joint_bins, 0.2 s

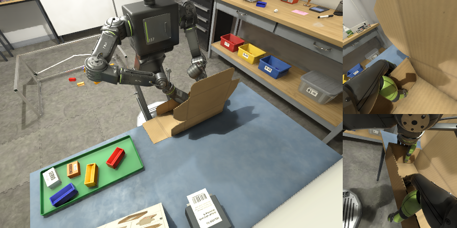R joints 83 37 -108 107 72 -37 28, 419 -38 24, -19 6 -98, 62 78 -8, 96, tips 15 -8 122, 21 106 124, 4 106 125, -12 107 122, -28 104 102. L joints 27 4 -36 99 -27 -109 92, 513 137 33, 28 -4 -96, -41 -91 -8, 31, tips 16 -18 125, 21 -71 125, 4 -57 126, -12 -54 122, -27 -57 110. Torso joints 404. Base. Camera 1060 -405 760, -61 29 -74, 47 88 -4

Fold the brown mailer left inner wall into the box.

128 128 128 128 128 128 128 254 128 128 128 128 128 128 128 128 128 128 128 128 128 128 128 128 128 128 128 128 128 128 11 130 108 123 128 137 126 128 129 126 128 122 128 128 123 127 128 128 128 128
